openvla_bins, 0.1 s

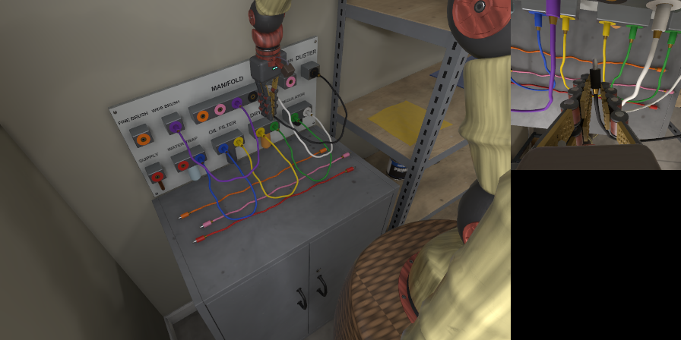R 44 -180 908, 6 68 73, 77 -50 39, 12. Base. Camera 781, -11 -72 -68

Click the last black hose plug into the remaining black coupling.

124 121 132 128 133 134 0 128 128 128
